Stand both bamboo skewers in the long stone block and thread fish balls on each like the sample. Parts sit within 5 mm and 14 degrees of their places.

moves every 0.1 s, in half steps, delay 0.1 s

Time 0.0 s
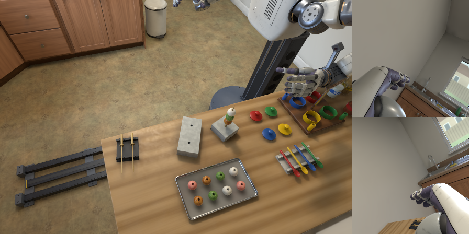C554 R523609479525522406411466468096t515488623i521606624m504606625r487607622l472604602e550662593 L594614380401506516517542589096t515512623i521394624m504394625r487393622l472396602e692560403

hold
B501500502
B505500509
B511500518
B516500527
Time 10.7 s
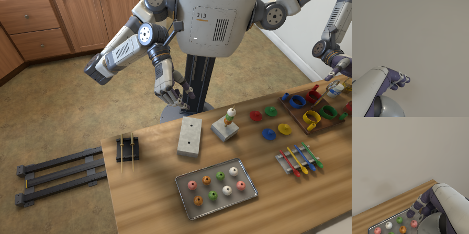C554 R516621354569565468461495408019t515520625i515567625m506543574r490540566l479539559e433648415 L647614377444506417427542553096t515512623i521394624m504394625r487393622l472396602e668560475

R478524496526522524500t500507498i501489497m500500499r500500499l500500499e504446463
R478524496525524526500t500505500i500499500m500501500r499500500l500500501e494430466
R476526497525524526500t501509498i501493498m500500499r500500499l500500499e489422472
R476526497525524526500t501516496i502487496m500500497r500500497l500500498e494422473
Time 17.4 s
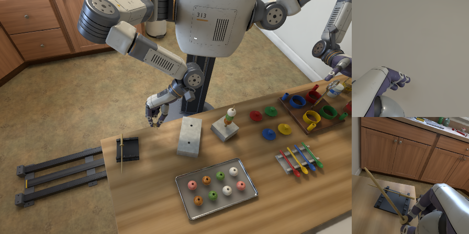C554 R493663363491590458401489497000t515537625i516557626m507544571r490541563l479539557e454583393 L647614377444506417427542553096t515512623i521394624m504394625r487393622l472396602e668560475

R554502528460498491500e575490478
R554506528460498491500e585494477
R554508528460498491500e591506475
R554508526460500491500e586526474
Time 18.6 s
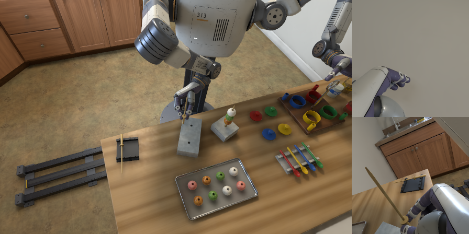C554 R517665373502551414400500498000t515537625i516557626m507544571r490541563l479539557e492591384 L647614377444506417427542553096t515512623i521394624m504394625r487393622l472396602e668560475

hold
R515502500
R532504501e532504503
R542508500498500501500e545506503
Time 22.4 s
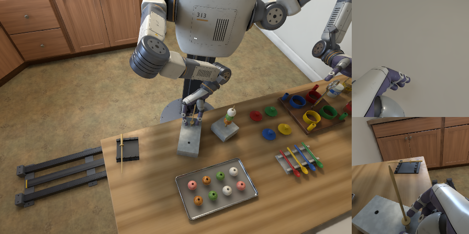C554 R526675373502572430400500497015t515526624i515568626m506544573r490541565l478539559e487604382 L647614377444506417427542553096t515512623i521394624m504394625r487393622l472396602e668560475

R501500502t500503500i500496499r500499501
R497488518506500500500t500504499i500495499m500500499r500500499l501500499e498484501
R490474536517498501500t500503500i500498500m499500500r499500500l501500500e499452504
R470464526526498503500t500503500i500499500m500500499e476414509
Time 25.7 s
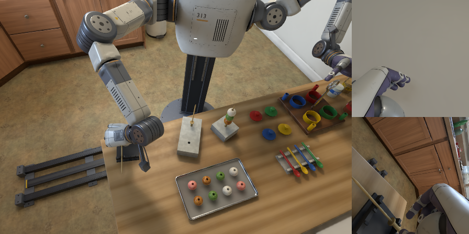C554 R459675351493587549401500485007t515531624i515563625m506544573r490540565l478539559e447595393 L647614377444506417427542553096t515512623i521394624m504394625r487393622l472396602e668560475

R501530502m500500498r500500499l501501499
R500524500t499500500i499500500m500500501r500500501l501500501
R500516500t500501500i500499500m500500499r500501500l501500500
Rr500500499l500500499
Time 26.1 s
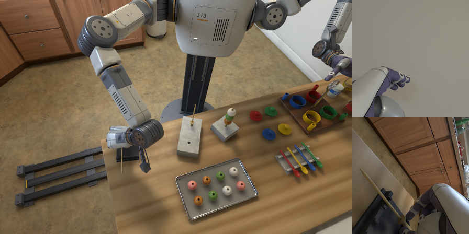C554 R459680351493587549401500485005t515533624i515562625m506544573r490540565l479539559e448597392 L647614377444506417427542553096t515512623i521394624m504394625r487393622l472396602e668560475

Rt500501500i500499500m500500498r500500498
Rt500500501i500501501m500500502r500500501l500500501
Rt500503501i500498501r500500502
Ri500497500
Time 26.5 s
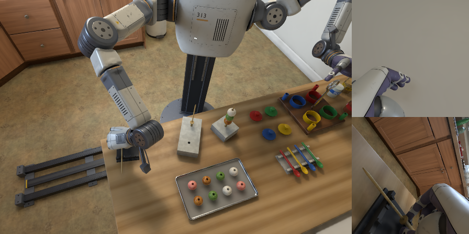C554 R459681351493587549401500485004t515533624i516562625m507543573r490540565l479539559e448598392 L647614377444506417427542553096t515512623i521394624m504394625r487393622l472396602e668560475

Rt500505500i501495500
Rt500506500i501495500
Ri501495500
Rt500503499i500497499
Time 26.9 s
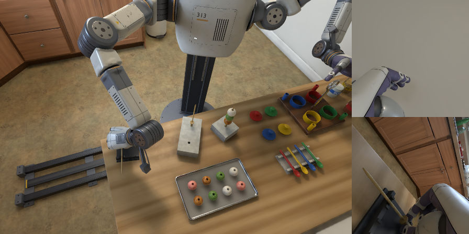C554 R459681351493587549401500485000t515538625i516558626m507544574r490540566l479539560e448597392 L647614377444506417427542553096t515512623i521394624m504394625r487393622l472396602e668560475

Rm500500498r500500499l500500499
Rm500500497r500500498l500500498
Rr500500497
Rm500500498l500500498
hold
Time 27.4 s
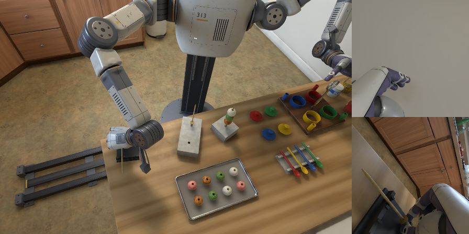C554 R459681351493587549401500485000t515537625i516557626m507544571r490540563l479539557e448598392 L647614377444506417427542553096t515512623i521394624m504394625r487393622l472396602e668560475

hold
R498486501494496493500
R498470501488488487500
R497452503483482478500
R499446504480480475500
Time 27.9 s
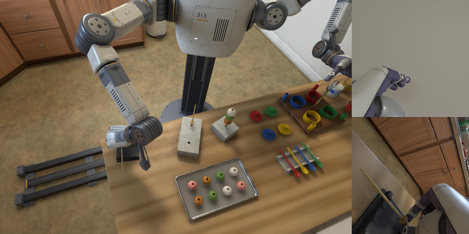C554 R459678351496590544402505480000t515537625i516557626m507544571r490540563l478539557e442593397 L647614377444506417427542553096t515512623i521394624m504394625r487393622l472396602e668560475

R503448503479478473500
R511456501479478473500
R521464500479478473500
R531472499477478473500
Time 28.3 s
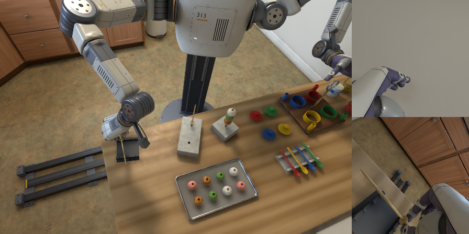C554 R460668351507595530409519464000t515537625i516557626m507544571r490540563l478539557e430587408 L647614377444506417427542553096t515512623i521394624m504394625r487393622l472396602e668560475

R539482499477478473500
R545490497479478471500
R551492495479478471500
R551494495479478473500
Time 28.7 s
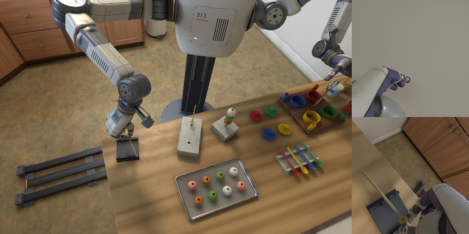C554 R469665350522596518420528446000t515537625i516557626m507544571r490540563l478539557e423588415 L647614377444506417427542553096t515512623i521394624m504394625r487393622l472396602e668560475

R551494495477478473500e478510525
R551496495477478473500
R551496495477478473500
R553496495479478471500
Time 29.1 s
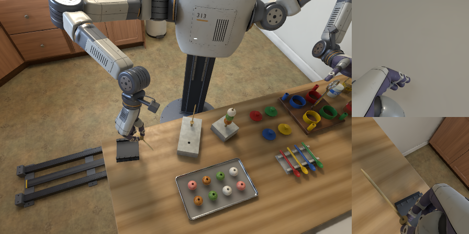C554 R480663349537593507435531431000t515537625i516557626m507544571r490540563l478539557e419591419 L647614377444506417427542553096t515512623i521394624m504394625r487393622l472396602e668560475

R551500495479478471500
R551500495477478471500
R551502495477478473500
R551502495477478473500
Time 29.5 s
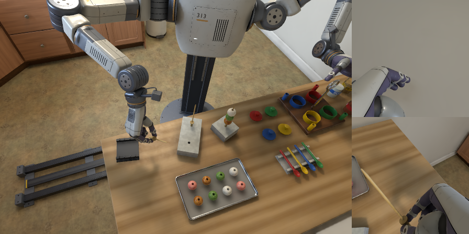C554 R491663347554584501453530417000t515537625i516557626m507544571r490540563l478539557e416597422 L647614377444506417427542553096t515512623i521394624m504394625r487393622l472396602e668560475

R551504495479476473500
R551506495479478473500e496526501
R552506493477478471500e501528496
R552506493477478471500
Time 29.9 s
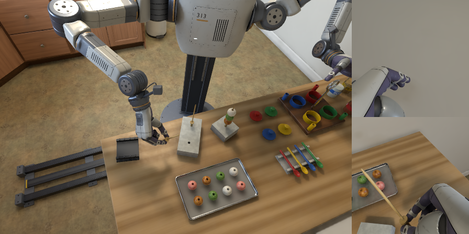C554 R502663346568573499473524407000t515537625i516557626m507544571r490540563l478539557e415602422 L647614377444506417427542553096t515512623i521394624m504394625r487393622l472396602e668560475

R552508493479478473500
R550508491479478473500
R552510493477478473500
R548510492479480473500
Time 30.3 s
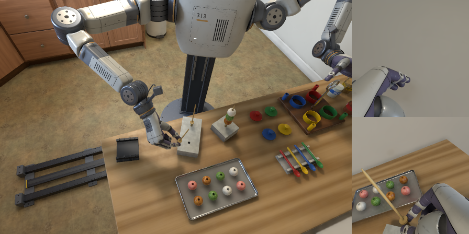C554 R513664345581559501492512401000t515537625i516557626m507544571r490540563l478539557e417610420 L647614377444506417427542553096t515512623i521394624m504394625r487393622l472396602e668560475

R542508494483484478500
R530506495487488483500
R516502499493492490500
hold
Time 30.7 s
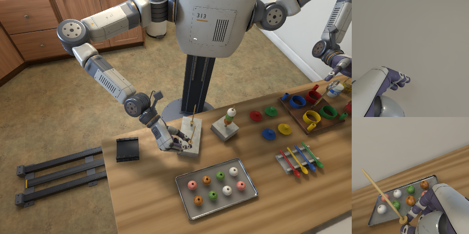C554 R521665344588547504504501400000t515537625i516557626m507544571r490540563l478539557e420616417 L647614377444506417427542553096t515512623i521394624m504394625r487393622l472396602e668560475

hold
hold
R498502513
R498504528
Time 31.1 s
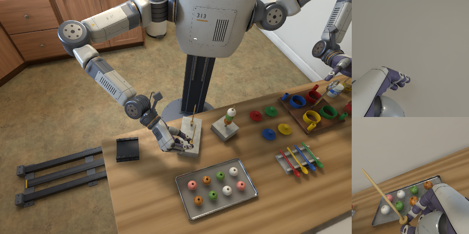C554 R522665344588546504504501400000t515537625i516557626m507544571r490540563l478539557e419616417 L647614377444506417427542553096t515512623i521394624m504394625r487393622l472396602e668560475

R496508537
R496510537
R497510526
R500508515
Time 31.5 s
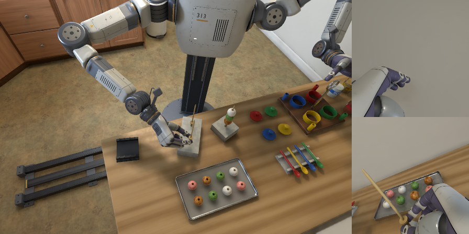C554 R521667351588546504504501400000t515537625i516557626m507544571r490540563l478539557e416622423 L647614377444506417427542553096t515512623i521394624m504394625r487393622l472396602e668560475

hold
R501502502
hold
hold
R500502500
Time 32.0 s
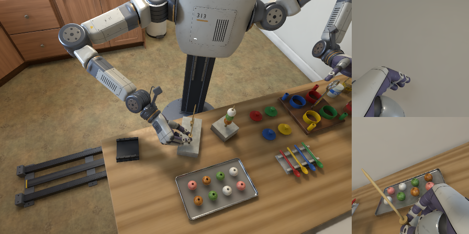C554 R521668352588546504504501400000t515537625i516557626m507544571r490540563l478539557e416623424 L647614377444506417427542553096t515512623i521394624m504394625r487393622l472396602e668560475

R502504499
R502508499
R500510500
R500510500
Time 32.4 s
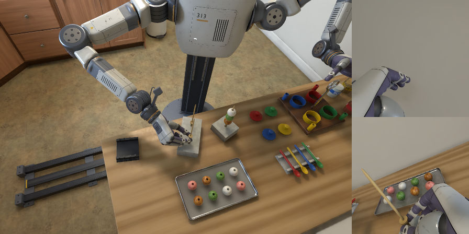C554 R521669352588546504504501400000t515537625i516557626m507544571r490540563l478539557e416624424 L647614377444506417427542553096t515512623i521394624m504394625r487393622l472396602e668560475

R500510500
hold
hold
hold
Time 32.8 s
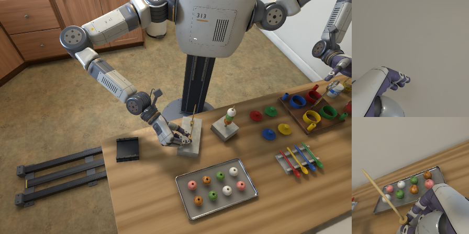C554 R521670352588546504504501400000t515537625i516557626m507544571r490540563l478539557e416625424 L647614377444506417427542553096t515512623i521394624m504394625r487393622l472396602e668560475

R500504500500500513500
R502508499499500523500
R504508501497500530500
R504510501497500532500
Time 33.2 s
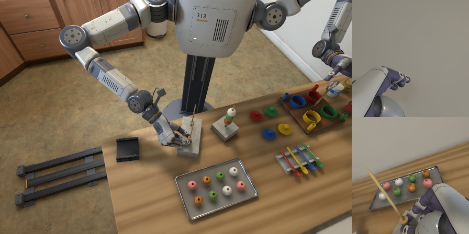C554 R521672352582557504504501400000t515537625i516557626m507544571r490540563l478539557e417623422 L647614377444506417427542553096t515512623i521394624m504394625r487393622l472396602e668560475

R504510499499500532500
R504508499498500528500e512480478
R502508499499500519500
Rt501502499i500498499
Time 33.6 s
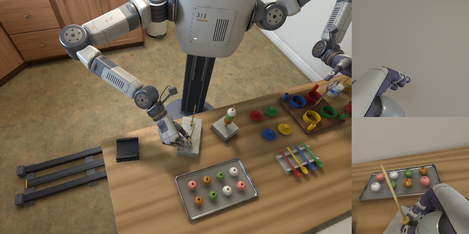C554 R521674352570572503504500400000t515537625i516557626m507544571r490540563l478539557e419620418 L647614377444506417427542553096t515512623i521394624m504394625r487393622l472396602e668560475

R501504502t500501500i500499500
R500502500t500499500i500501500
R500502500t500497500i500503500
Rt500495500i499505500
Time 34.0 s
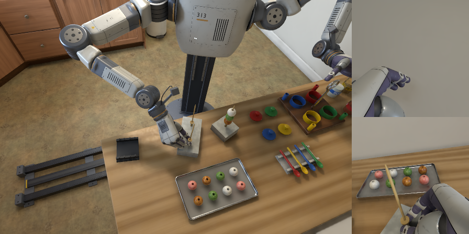C554 R521675352569572503504501400000t515536625i516558626m507544571r490540563l478539557e419620418 L647614377444506417427542553096t515512623i521394624m504394625r487393622l472396602e668560475

Rt500488500i499511500m500500502r500500502l500500501
Rt500490500i499508500l500500502
Rr500500502
Rt500498500m500500502r500500502
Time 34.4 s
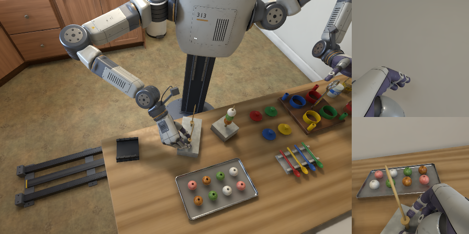C554 R521675352569572503504501400015t515525625i515568625m507544573r490540565l478539558e419620418 L647614377444506417427542553096t515512623i521394624m504394625r487393622l472396602e668560475

Rl501500501
hold
hold
hold
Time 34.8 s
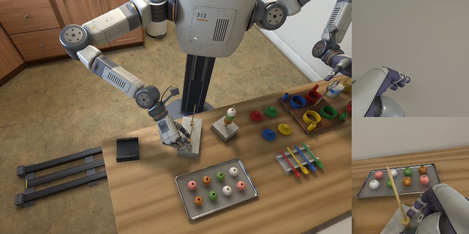C554 R521675352569572503504501400016t515525625i515568626m507544574r490540566l479539559e419620418 L647614377444506417427542553096t515512623i521394624m504394625r487393622l472396602e668560475

hold
hold
hold
hold
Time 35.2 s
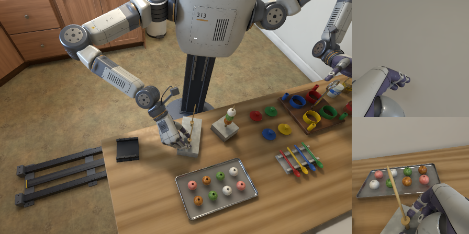C554 R521675352569572503504501400016t515525625i515568626m507544574r490540566l479539559e419620418 L647614377444506417427542553096t515512623i521394624m504394625r487393622l472396602e668560475

hold
R498498499
R478486496501504502500t500496500i500505500
R458472485500508506500
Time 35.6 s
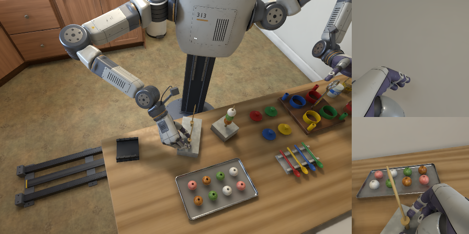C554 R521674352569572503504501400016t515525625i515568626m507544574r490540566l479539559e419620418 L647614377444506417427542553096t515512623i521394624m504394625r487393622l472396602e668560475

R466458456501514510500
R491456423502518514500
R512468400503520518500
R520484392501522518500e563476425
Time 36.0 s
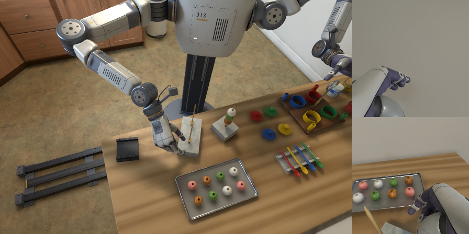C554 R516666338562578496492502400022t515521625i515573626m507544574r490540566l479539559e422613413 L647614377444506417427542553096t515512623i521394624m504394625r487393622l472396602e668560475

R522498391501522518500e575488423
R520506394501522516500e581496428
R520512394501522516500e584500433
R519516396501522516500e590498437
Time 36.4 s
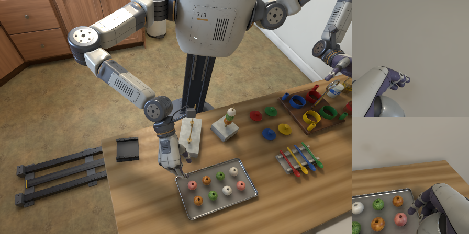C554 R520667316551585489477502403022t515521625i515573626m507544574r490540566l479539559e438611398 L647614377444506417427542553096t515512623i521394624m504394625r487393622l472396602e668560475

R516512414500518515500
R512508436499514511500
R505508467500508506500
R500502487
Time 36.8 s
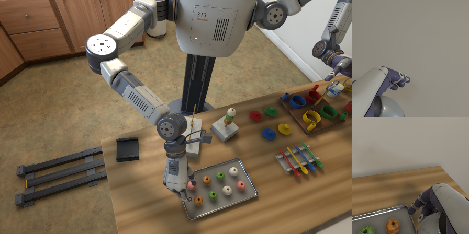C554 R522669303544589485468500405022t515521625i515573626m507544574r490540566l479539559e449611391 L647614377444506417427542553096t515512623i521394624m504394625r487393622l472396602e668560475

hold
R500500500
hold
R506508498
R513524496
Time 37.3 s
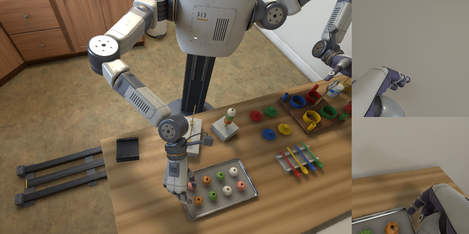C554 R522669302543589485467500406022t515521625i515573626m507544574r490540566l479539559e451611390 L647614377444506417427542553096t515512623i521394624m504394625r487393622l472396602e668560475

R519538494
R525546493
R523546493
R521540494
